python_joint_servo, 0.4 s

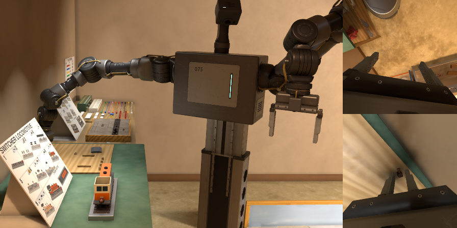R joints 75 87 -119 64 -42 -2 -109, 269 -849 35, 2 -34 -94, 7 -94 34, 28. L joints -30 140 30 120 -58 30 155, 440 366 349, 0 0 -100, 0 100 0, 110. Torso joints 805. Base. Camera 1477 489 605, -88 -44 -21, -45 89 4
right.servo_j([1.306, 1.512, -2.071, 1.123, -0.739, -0.038, -1.906])
right.gripper.move(0.028)
left.servo_j([-0.520, 2.441, 0.529, 2.101, -1.008, 0.521, 2.713])
left.gripper.move(0.110)
torso.move(0.805)
base.move(0.000, 0.000, 0.000)

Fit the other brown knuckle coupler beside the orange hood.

right.servo_j([1.284, 1.498, -2.081, 1.103, -0.712, -0.021, -1.897])
